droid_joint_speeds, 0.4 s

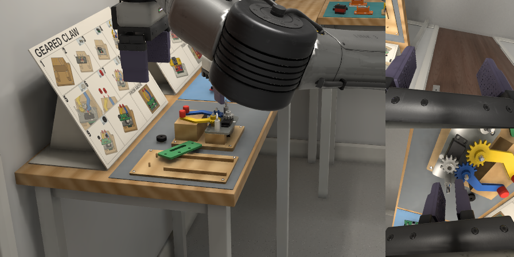R joints 99 41 -112 109 -89 73 -62, 493 -183 93, 0 0 -100, 78 62 0, 19. L joints 109 53 -88 102 105 -104 51, 499 292 315, 0 0 -100, 0 100 0, 94. Torso joints 316. Camera 148 1203 605, 27 -88 -38, -96 -28 -4

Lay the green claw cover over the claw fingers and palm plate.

[0.02, -0.51, 0.05, -0.43, 0.20, 0.03, 1.45, 0.39, 0.00, 0.00, 0.00, 0.00, 0.00, 0.00, 0.00, 0.00, 0.000]
